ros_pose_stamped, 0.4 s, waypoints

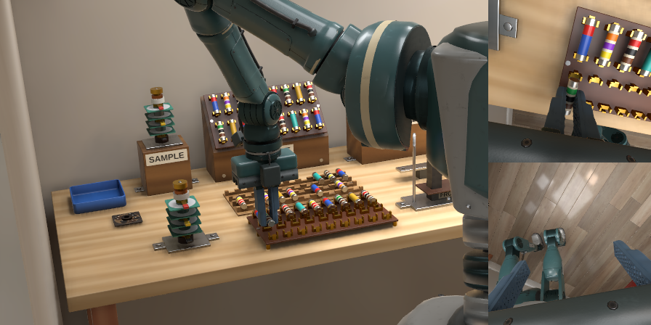R 306 -294 289, 0 0 -100, 0 -100 0, 110. L 171 492 50, 0 -1 -100, 72 -70 1, 11. Base. Camera -1017 -179 648, 81 48 -34, 49 -87 -7
right_pose: {position: {x: 0.3061, y: -0.2943, z: 0.2887}, orientation: {x: -1.000, y: 0.000, z: 0.000, w: 0.000}}
right_gripper: {position: 0.1100}
left_pose: {position: {x: 0.1707, y: 0.4924, z: 0.0497}, orientation: {x: 0.921, y: 0.389, z: -0.001, w: 0.005}}
left_gripper: {position: 0.0109}
base: {forward: 0.0000, left: 0.0000, turn_left: 0.000}

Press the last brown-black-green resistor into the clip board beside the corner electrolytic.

right_pose: {position: {x: 0.3060, y: -0.2944, z: 0.2886}, orientation: {x: -1.000, y: 0.000, z: 0.000, w: 0.000}}
left_pose: {position: {x: 0.1709, y: 0.4914, z: 0.0467}, orientation: {x: 0.922, y: 0.388, z: 0.000, w: 0.005}}
left_gripper: {position: 0.0000}
